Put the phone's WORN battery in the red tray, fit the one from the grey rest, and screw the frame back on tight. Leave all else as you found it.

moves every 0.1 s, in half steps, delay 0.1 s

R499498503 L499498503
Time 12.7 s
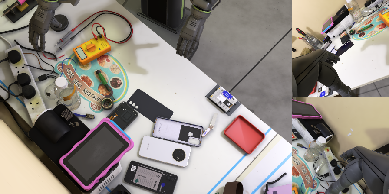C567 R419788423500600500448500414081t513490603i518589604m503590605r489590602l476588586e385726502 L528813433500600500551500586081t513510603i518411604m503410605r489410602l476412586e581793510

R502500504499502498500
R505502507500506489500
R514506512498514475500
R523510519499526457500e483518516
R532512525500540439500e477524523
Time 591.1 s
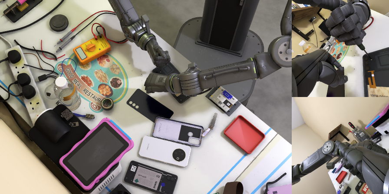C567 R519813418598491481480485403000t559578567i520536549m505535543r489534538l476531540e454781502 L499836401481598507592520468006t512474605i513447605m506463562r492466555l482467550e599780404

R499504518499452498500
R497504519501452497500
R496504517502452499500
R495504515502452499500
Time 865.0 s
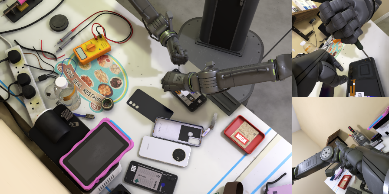C567 R534811418597488477475483405000t559578567i519536549m505534543r490533539l477530541e459789501 L514836402481598507592521468006t512474605i513448605m505463562r492466556l482467550e613773398

R485510547505374507500
R487510536506408508500
R491508521503448507500
R498506510
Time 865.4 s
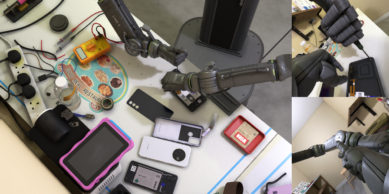C567 R532812426594490532530485406000t559578567i519536549m505534543r490533539l477530541e454778484 L514836402481598507592521468006t512474605i513448605m505463562r492466556l482467550e613773398

R502504504
R501504502
R503504501
hold
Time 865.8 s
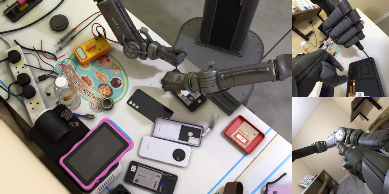C567 R532813426593491535533485407000t559578567i519536549m505534543r490533539l477530541e455778483 L514836403481598507592521468006t512474605i513448605m505463562r492466556l482467550e613773398

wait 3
R500502500
hold
R499504498
R499506498
R501506497500510500500
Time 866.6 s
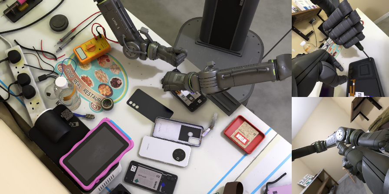C567 R532813426593492535533485407000t559578567i519536549m505534544r490533539l477530541e455778483 L514836403481598507592521468006t512474605i513448605m505463562r492466556l482467550e613773398

R504506494501520497500
R505506491501530497500
R504506488501538497500
R505506487501544497500
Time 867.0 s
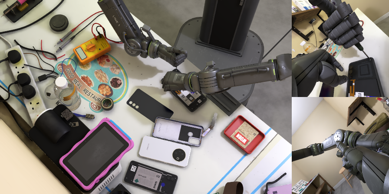C567 R533814424597492521519485403000t559578567i519536549m505534544r490533539l477530541e454779487 L514836403481598507592521468006t512474605i513448605m505463562r492466556l482467550e613773398

R503504486501546497500
R503504486501548497500
R503506486501548497500
R500506485499548498500
